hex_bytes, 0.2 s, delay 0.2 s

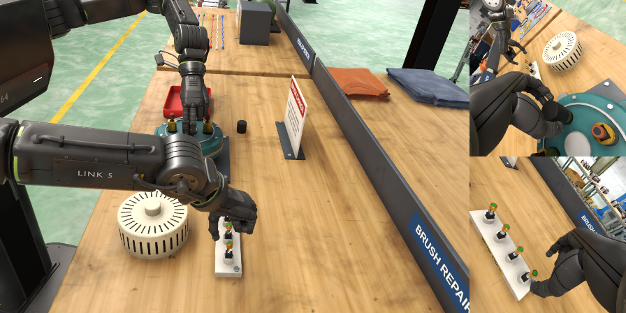R 27 461 441, 0 100 0, 91 0 42, 30, tips 13 10 105, 12 69 105, 5 37 62, -9 33 56, -18 33 50. L -83 421 750, 0 100 3, -18 -3 98, 35, tips 13 -15 104, 20 -63 105, 5 -63 105, -8 -34 56, -18 -33 50. Base. Camera 1435, 4 56 83, 100 -7 0

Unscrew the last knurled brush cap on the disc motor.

7FB7FD8018008008009E48008008008008008008008008008008008008008008008007EC7FF7F5808A06B5E8017EA80180081780080080E800800800800800800800800800800
